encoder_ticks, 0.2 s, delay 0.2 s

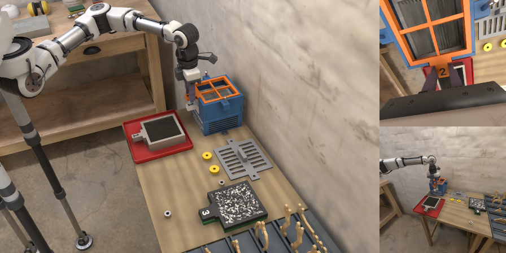R joints -54 98 88 100 -98 -90 -57, 757 31 146, 1 0 -100, 19 -98 0, 27. Torso joints 688. Base. Camera 653 -978 865, 7 76 -65, 99 -14 -6
1438,3161,3046,3181,938,1019,1399,27,688,0,0,2048

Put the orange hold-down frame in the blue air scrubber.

1438,3152,3054,3184,949,1026,1396,16,688,0,0,2048
